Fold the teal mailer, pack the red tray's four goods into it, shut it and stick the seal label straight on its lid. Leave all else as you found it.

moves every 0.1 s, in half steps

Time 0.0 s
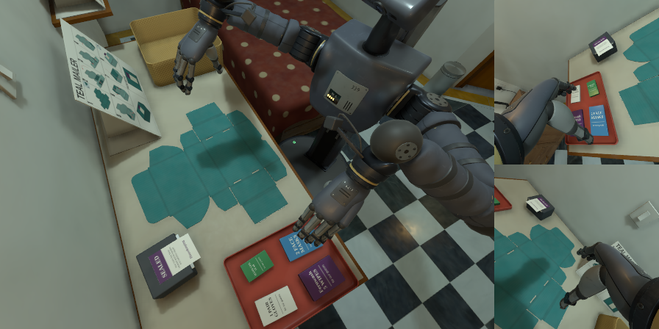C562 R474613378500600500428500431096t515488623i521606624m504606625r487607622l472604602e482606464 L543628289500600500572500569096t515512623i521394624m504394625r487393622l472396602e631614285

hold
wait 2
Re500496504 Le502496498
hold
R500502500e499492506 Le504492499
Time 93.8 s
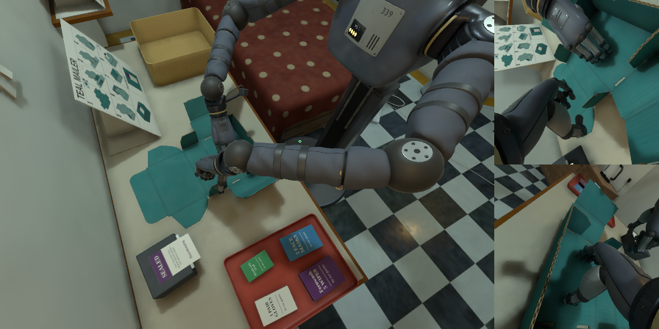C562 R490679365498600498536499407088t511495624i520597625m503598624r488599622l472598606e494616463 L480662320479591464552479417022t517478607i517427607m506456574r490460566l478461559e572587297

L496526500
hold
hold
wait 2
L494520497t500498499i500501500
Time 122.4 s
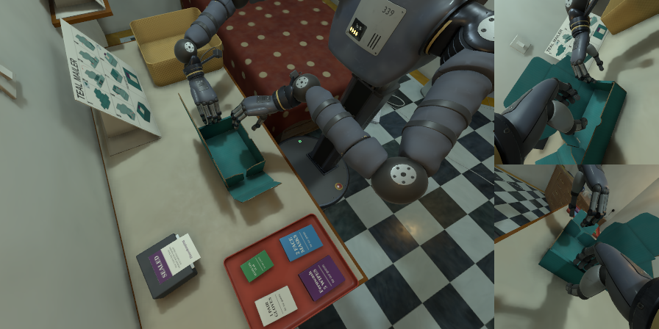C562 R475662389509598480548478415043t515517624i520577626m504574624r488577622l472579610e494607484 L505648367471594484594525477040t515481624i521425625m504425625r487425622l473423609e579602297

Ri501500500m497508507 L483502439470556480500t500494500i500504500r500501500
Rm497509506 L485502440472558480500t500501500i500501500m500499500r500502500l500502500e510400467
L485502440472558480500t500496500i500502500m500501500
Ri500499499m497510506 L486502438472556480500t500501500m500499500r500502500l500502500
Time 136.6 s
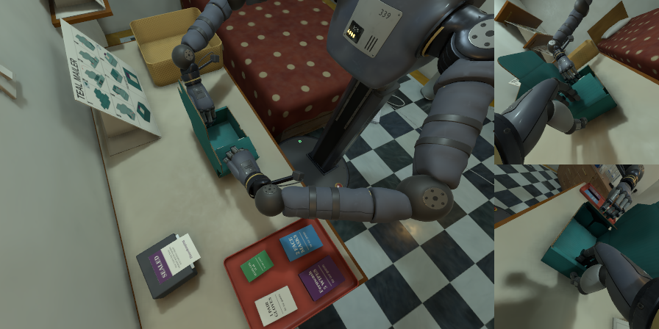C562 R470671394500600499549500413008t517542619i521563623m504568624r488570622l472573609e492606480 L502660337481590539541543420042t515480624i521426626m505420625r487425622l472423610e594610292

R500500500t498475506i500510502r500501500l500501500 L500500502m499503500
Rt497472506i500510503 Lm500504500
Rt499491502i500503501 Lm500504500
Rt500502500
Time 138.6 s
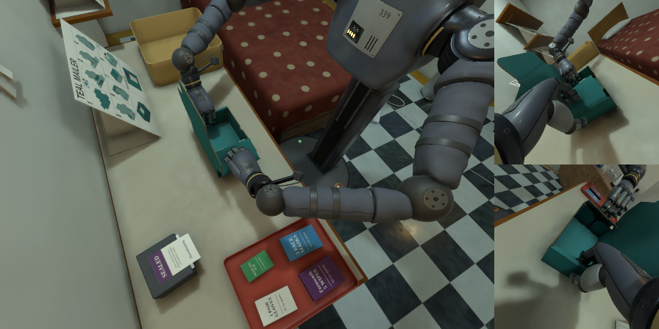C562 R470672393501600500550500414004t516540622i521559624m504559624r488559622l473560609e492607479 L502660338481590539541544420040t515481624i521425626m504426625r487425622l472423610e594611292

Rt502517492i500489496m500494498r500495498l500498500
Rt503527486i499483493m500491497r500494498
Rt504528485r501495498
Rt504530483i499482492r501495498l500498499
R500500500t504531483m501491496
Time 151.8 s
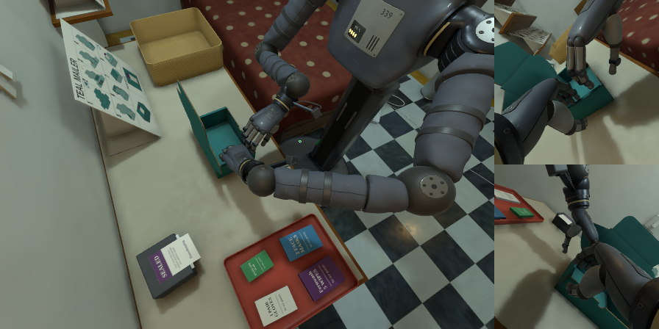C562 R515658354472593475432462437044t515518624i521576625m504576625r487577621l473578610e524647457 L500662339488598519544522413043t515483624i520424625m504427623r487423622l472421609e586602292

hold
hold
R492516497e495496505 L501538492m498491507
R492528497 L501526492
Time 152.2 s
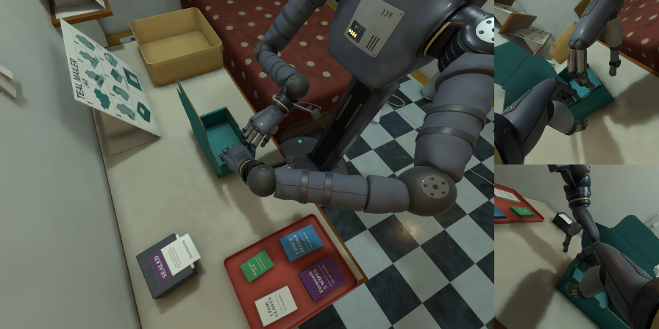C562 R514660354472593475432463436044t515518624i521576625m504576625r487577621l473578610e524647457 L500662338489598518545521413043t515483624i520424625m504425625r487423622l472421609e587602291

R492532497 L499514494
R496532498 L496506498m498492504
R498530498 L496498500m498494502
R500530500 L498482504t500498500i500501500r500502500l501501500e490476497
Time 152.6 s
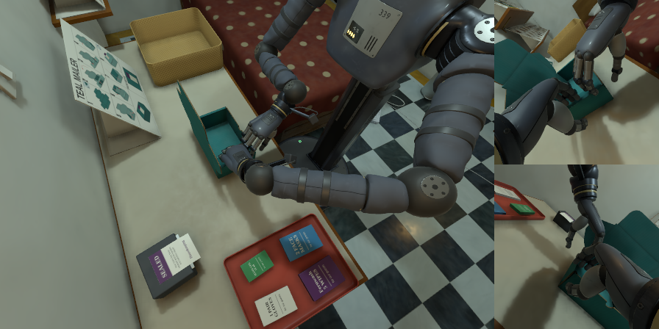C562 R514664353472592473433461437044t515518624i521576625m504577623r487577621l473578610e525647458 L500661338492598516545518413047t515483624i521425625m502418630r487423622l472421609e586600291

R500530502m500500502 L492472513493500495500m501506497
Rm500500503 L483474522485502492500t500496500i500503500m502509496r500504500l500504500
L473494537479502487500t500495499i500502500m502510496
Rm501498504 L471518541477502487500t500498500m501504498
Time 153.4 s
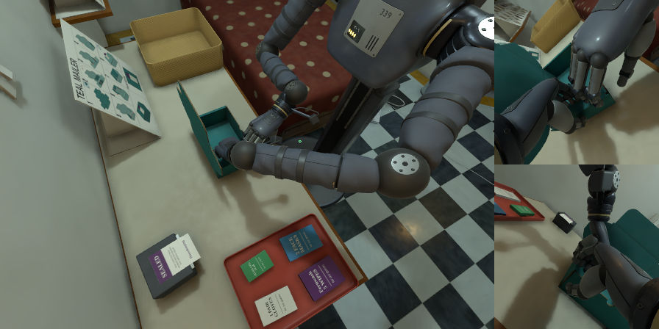C562 R514664353470591472433459437045t515518624i521576625m504577625r487577621l473578610e525648459 L495669346500600500545500411032t515476624i521429625m504428625r487427622l472425609e574596298

L496554498t500502501
Rm499497503 L496542500t500503501
L496522498i501500501m500500501
L499510496
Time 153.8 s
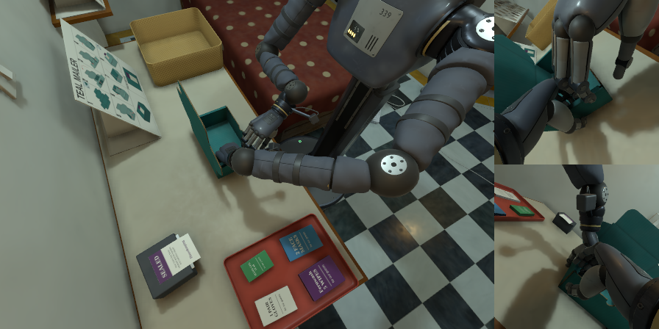C562 R514664353470591472433459438044t515518624i521576625m504577626r487577621l473578610e525648459 L495676346500600500545500411037t515479625i521427626m504427625r487427622l472425609e573601300

hold
Lt500496500r500503500l500503500
Lt500492499i499505499m500503499r500507500l500506500
Lt500492499i499506499r500506500
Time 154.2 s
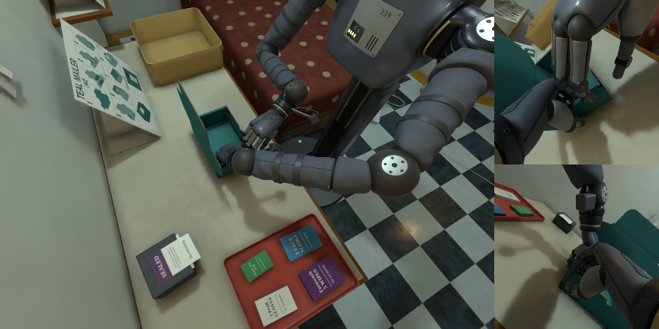C562 R514664353470591472434459438044t515518624i521576625m504577626r487577621l473578610e525648459 L496676346500600500545500411031t515475624i521429626m504429625r487431622l472430609e573601300

L497504496t500493499i500507499m500504499r500505500l500505500
Lt500493498r500502499
Lt500492498i500505499m500503500r500502499l501503500
R496528501 Lt500491498i500505499m500503500
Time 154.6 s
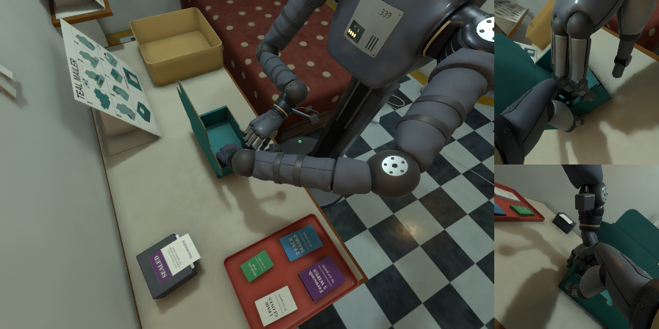C562 R514664353470591472434459438044t515518624i521576625m504577626r487577621l473578610e525648459 L496676346500600500545500411025t515472624i521432625m504432625r487434621l472434609e573601300

R496520501 L496502498t501490498i500506499
R496512500 Lt501489497m500503499l500501500
R496504498m501497501 Lt501488497i499507498m500504499l500502500
R499496496505498495500 L499502496t501487497i499508498
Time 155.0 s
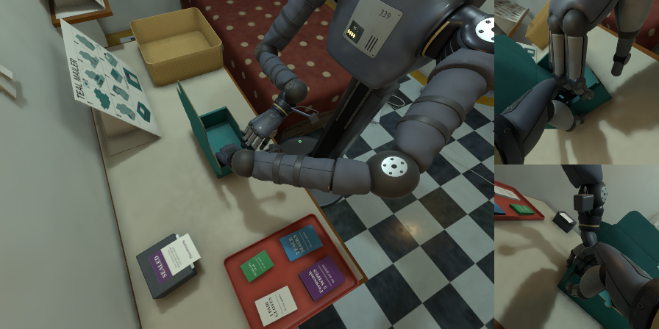C562 R514663353472592474433461437043t515518624i521576625m504575627r487577621l473578610e525647458 L495676346500600500545500411023t516471624i521433625m504433625r487434621l473436609e573601300

R500488496m501499500 Lt500486496i499509498m500505499r500502500
R500484498 Lt501485496i500510498
R500488500m500502498 L500500498t501484495i500511497m500506498
L502500496t501483495i500512497r500503499l500501500
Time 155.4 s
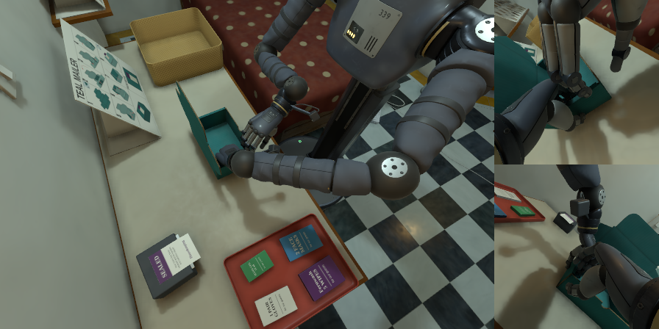C562 R514660353473593474433463436043t515518624i521576625m504575626r487577621l473578610e524647457 L495676345500600500545500411022t516470624i521433625m504433625r487435622l473436609e574601300

Lt501481494m501507498
L502500496
Lt501479493i499513496
L502500498t501479493i499513496m500507498r501503499l500501500
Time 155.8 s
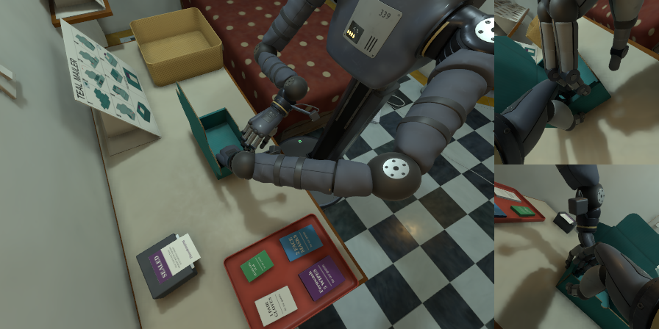C562 R514660353473593475433463436044t515518624i521576625m504576625r487577621l473578610e524647457 L496676344500600500545500411018t516468623i521435625m504435625r487436621l473437609e574601299

L502500498
Lt502478492i499514496m500508497
Lt502478492i499515496m500508497l500501500
Lt502477491i499515495m500508497r500502500
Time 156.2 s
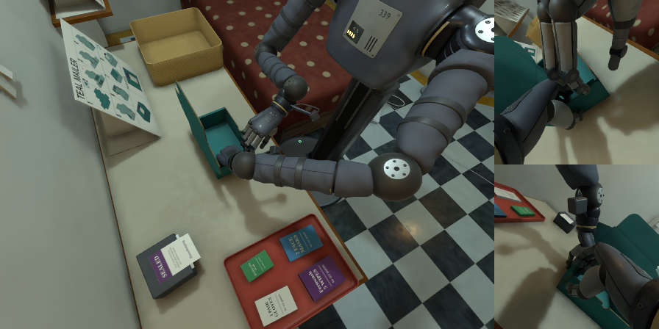C562 R514660353473593475433463436044t515518624i521576625m504576625r487577621l473578610e524647457 L496676344500600500545500411011t515464623i521438625m504438624r488438620l473439609e574601299

Lt502478491i500516495m500508497r500502500l500502500
Lt502478490i500516494m501509496
Li499516494m501507498r500501500l500502500
Lt502480491i499517494r500502500
Lt502479490i499517493m500508497l500502500
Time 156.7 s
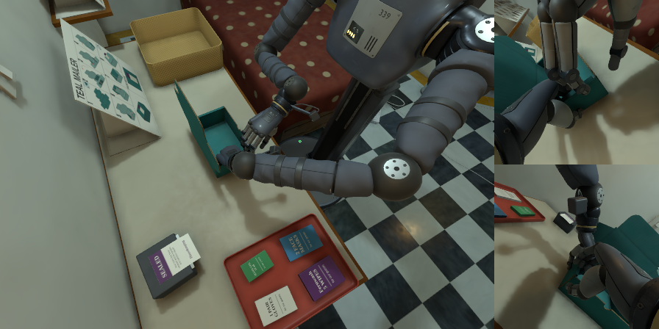C562 R514660353473593475433463436044t515518624i521576625m504576625r487577621l473578610e524647457 L496676344500600500545500411004t516459622i521441625m505440624r488440621l472441609e574601299

Lt503477489i499518493m500508497
R502498500 Lt503475488i498519492m500509496r500502499l500502500
R506496503
R506496503 Lt503473487i500520492m500510496r500503499
R504498502 Lt504472486i502521491r500501500l501501500
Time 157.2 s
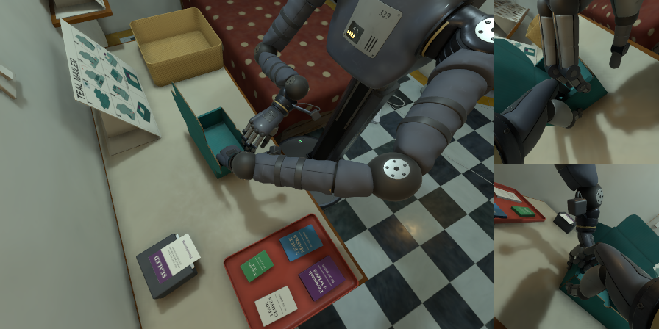C562 R515660353473593475433463436044t515518624i521576625m504576625r487577621l473578610e524647457 L496676344500600500545500411003t515459622i518441625m504441624r488441620l472443609e574601299

Lt504471485i502522491m501510496r500501500l501501500
hold
Lt500469484i492518492r500502500l500502499
R500502502
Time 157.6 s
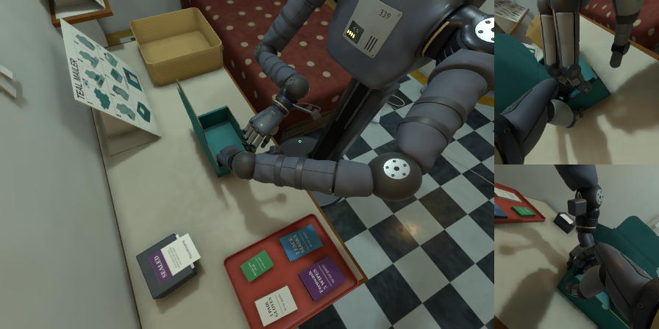C562 R515660353473593475433463436044t515518624i521576625m504576625r487577621l473578610e525647457 L496676344500600500545500411003t518460623i525442625m505442624r488441621l473442609e574601299

R495506507500494500500 Li494520491m500510495r500503499l501502499
R492512513500490500500
R492518513500492500500e484490528
R495522507500496500500 Lt505470484i504522490l499499500
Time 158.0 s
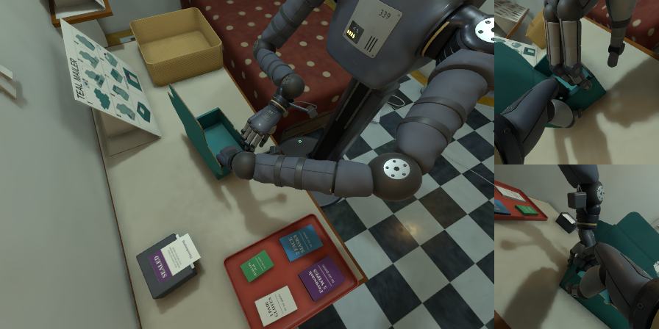C562 R514662355474593473436463433044t515518624i521576625m504576625r487577621l473578610e522646462 L496676344500600500545500411003t514460622i516441625m504442624r488443620l474444608e574601299

R498522504500498500500
R498526504
R497532506
R497540508m499500502
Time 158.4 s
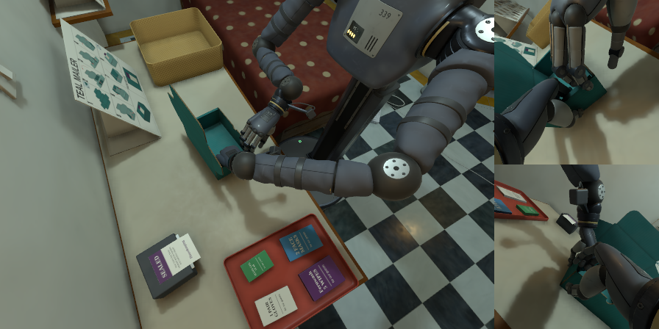C562 R513664355473592471438460433045t515518624i521576625m505577623r487577621l473578610e523646464 L496676344500600500546500411003t515460622i520441625m505442624r488443620l472443608e574601299

R495546509m499499503
R493550509m499497504
R493548507m499495505 Lt503471485m500511495
Rm499494505
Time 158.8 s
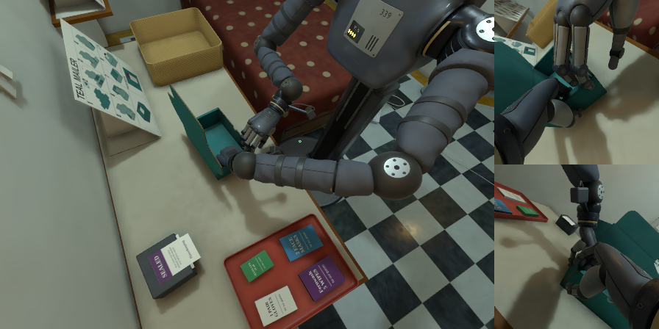C562 R514665356471590469439457433046t515518624i521576625m505580622r487577621l473578610e524646465 L496676344500600500546500411003t515459622i520440625m505442625r488443620l472443608e574601299

Rm499494505
Rm499493506 L500494502t502481491i500515494m500508496r500501500
Rm498493506 L497484506500494498500t500495498i500504499m500502499
Rm498493506 L495476507502488498500t500501500i500499500m500499500r500499500l500499500
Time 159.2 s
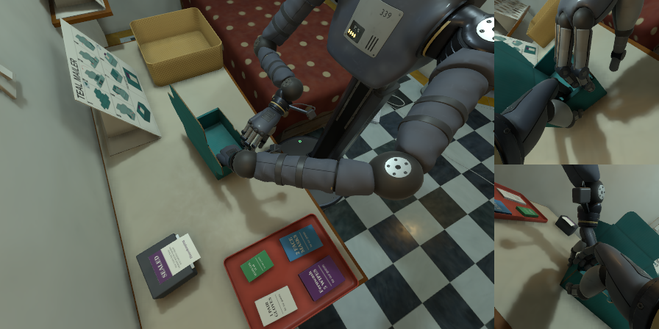C562 R514664356470590468439457433045t515517624i521576625m504579624r487577621l473578610e524646465 L496675344500600500549499413006t515462623i520441625m504442625r488443620l472443608e574600299

Rm499493506 L493478505502492500500t501501500i500497500m500497500r500497500l500497500
Rm499492505 Lt501501499i500495500m500495500r500495500l500496500
Lt500504499i500494500m500494500r500494500l500492500
Rm500488502 Lt500510500i500494500m500493500r500493501l500490501
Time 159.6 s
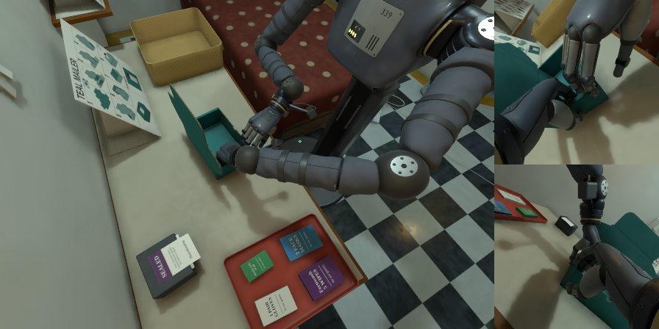C562 R514664356470590468439456434047t515517624i521576625m503581627r487577621l473578610e524646466 L496672345500600500551500414014t515465623i520436625m504437625r488438620l472438608e575599298

Rm500487501 Lt500512501r500494501l500492501
R489552505m500487501 Lt500508501r500496501l500495500
Rm500486501 L493506495t500502501i501499500l500498500
Rm500485500 L489508493r500499500
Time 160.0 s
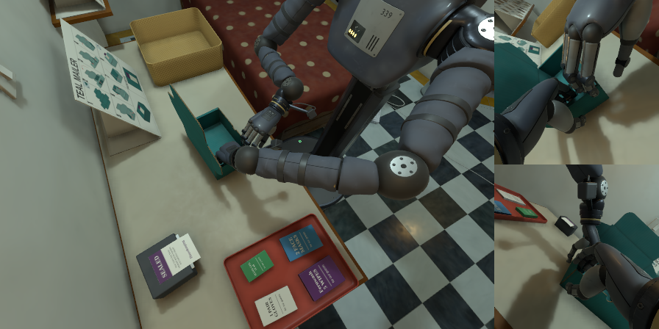C562 R514664356470590468440456434046t515517624i521576625m503581627r487577621l473578610e524646466 L496673345500600500550500414028t515475624i521432625m504432625r488432622l472430609e575599298

Rm500484500 L489508493
Rm500483499
hold
Rm501482499
hold
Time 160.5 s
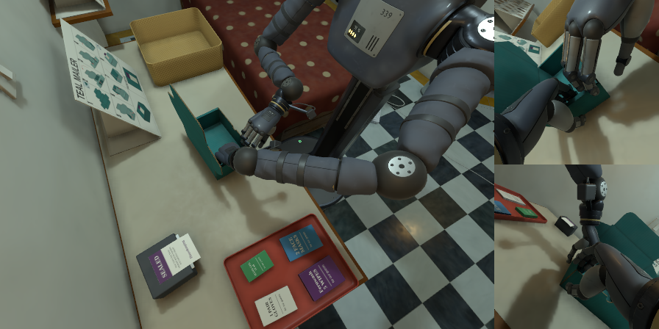C562 R513664356470590468440456434046t515517624i521576625m504580626r487577621l473578610e524646466 L495673345500600500550500414028t515475624i521432625m504432625r488432621l472429609e574599299

Rm500482498 L494494497t500501500m500499500r500499500l500499500
Rm500481498 L494470497
L495446495t500502500i500498500m500498500r500498500l500498500e504460484
Rm500480498 L495428495e504452482
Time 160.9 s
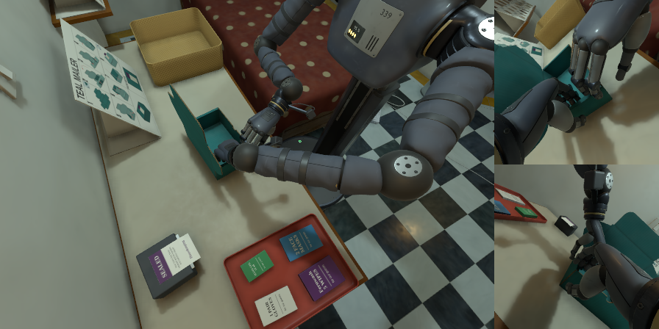C562 R513664356470590468439456434046t515517624i521576625m504579625r487577621l473578610e524646466 L495667344500600500551500414030t515475624i521431625m504431625r488430621l472428609e575595297

L499436488506498503500t500506500i500494500m500494500r500494500l500494500e521468476
Rm500480498 L510464467519494510500e555504464
Rm499479498 L518494456525492513500t500505500i500495500m500495500r500495500l500495500e561530467
Rm499478498 L512518465519494508500t500503500e547536482
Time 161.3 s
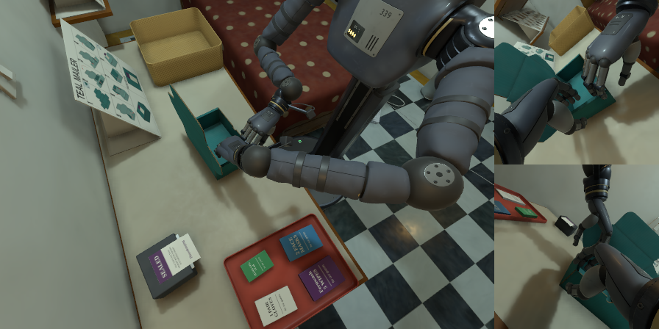C562 R513664356470590468439456434046t515517624i521576625m504579625r487577621l473578610e524646466 L498657340493599510553512416041t515481624i521425625m504425625r487424621l472422609e584594290

R495544505 L502530482511498505500e521530497
R491528507512500487500 L495534493
R491512505512498487500m501477497 L494534497
R492498503 L496534500
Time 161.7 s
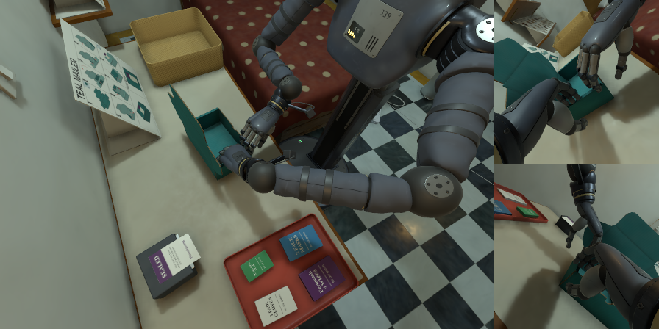C562 R513663356472591469440459432044t515517624i521576625m504576627r487577621l473578610e522645465 L498662338490598516553519418043t515482624i522425625m504424624r487423621l472421609e586599290

R494486503507500493500m500481495e481488490 L498542498i499499500
R496478500505498495500m500490496 L500550498m499499501
R491476495502498496500m500508501 L500554498m499498502
R491488495m500515502 L500554496i499498502
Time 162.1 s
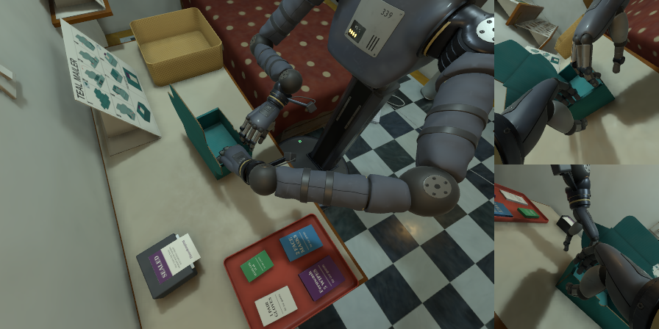C562 R513658356475593472439462430036t515518624i521576625m504559623r487577621l473578610e519643463 L498662338487598518553522418042t515483624i522425624m504426623r487423621l472421609e587601291

Rm500516502 L500554496i499497502m499497503
R492504497m500511501 Lm499496503
Li498497502m499496503
Li498496502m499496504
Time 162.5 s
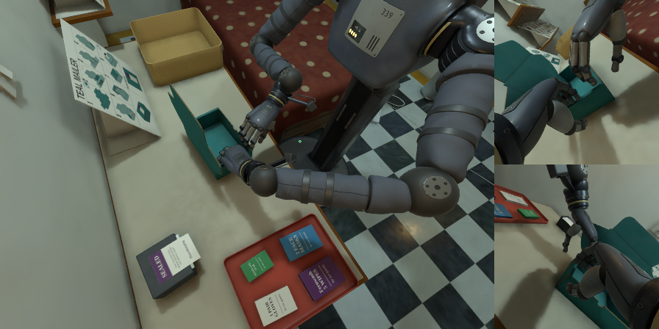C562 R513658356475593472439463430044t515518624i521576625m504576625r487577621l473578610e519643463 L498662338487597519553523418042t515483624i521425624m504425624r487423621l472421609e587601291

Lm499495504
Lm500495504
Li499495502
R488506497 Lm500495504
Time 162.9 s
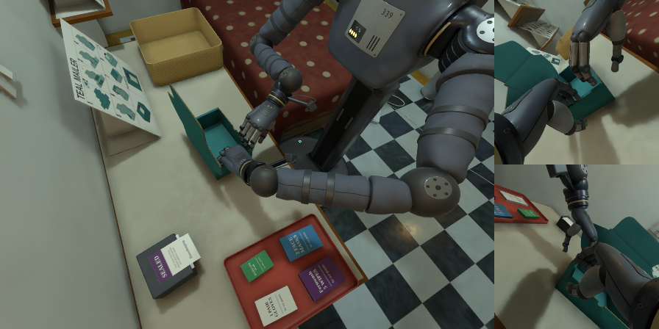C562 R513658356475593472439463430044t515518624i521576625m504576625r487577621l473578610e519643463 L498662338486597519552523418044t515483624i521423626m504425624r487423621l472421609e587601291

R486508496 Li499498501m499495505
R487508494 Li500501500m499493506
R489506495 Li501503499m498492507
hold
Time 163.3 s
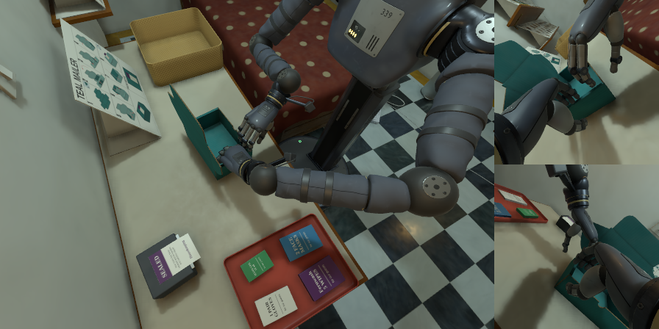C562 R512658356475593472439463430044t515518624i521576625m504576625r487577621l473578610e518643463 L497663339486597518553523418044t515483624i520421627m505426622r487423621l472421609e587601291

Li501504499m498491508
Li500503499
R492502499 L503544494t500506500i500496499m497483507r500493500l500493500
R487496504 L503520492t500507500i500494499m497480507
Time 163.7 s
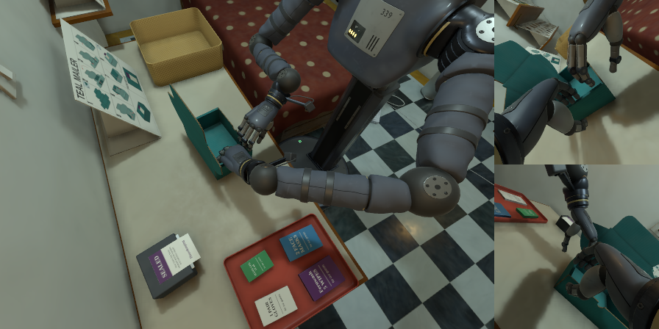C562 R511658356475593472439463430044t515518624i521576625m504576625r487577621l473578610e518643463 L498662338486598517553522418048t515485624i521420625m504425623r487420622l472417609e587601291

R480490512 L505492491494492487500t500505500r500495500
R475482523500498498500 L510462485496470487500t500510500i500490500m498474503r500490500l501494499e522442472
R476474531 L519434478495452491500t500504500i500497501m501499498r500496500l501496500e539416461
R477472537502496498500 L531446474497446494500t500509500i500492500m502500496r500491500l500493498e543414465
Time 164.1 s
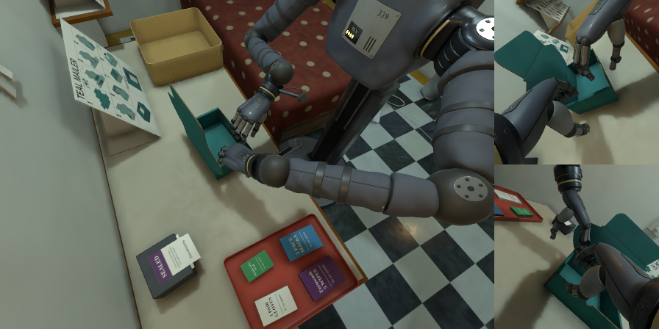C562 R506654361477593472439464429044t515518624i521576625m504576625r487577621l473578610e515640468 L501654334490599512572515433070t515493624i521412626m503405628r487412622l472410609e592591285

R473476537504496499500 L532470472499444494500i500495500m502504497l500495498e529414477
R465484536504496499500 L526488471501446492500
R464490534506496497500 L521496474501452492500e528466489
R466490534506494497500 L523498477501452492500e538510489
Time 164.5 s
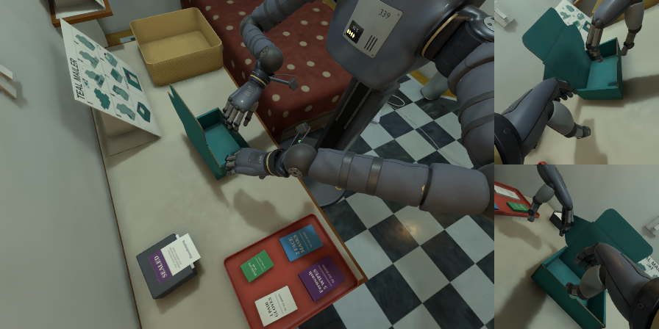C562 R499650369479595475441468426044t515518624i521576625m504576625r487577621l473578610e510633476 L507651328491599508593511464077t515499624i521407625m504406625r487406622l473409608e599577282

R465490538507492495500 L530498471499444492500e542528489
R460492543507492495500 L532496466499436494500e537528493
R454490547509492495500 L529494463499434494500
R450492546509490495500 L529496465499434494500
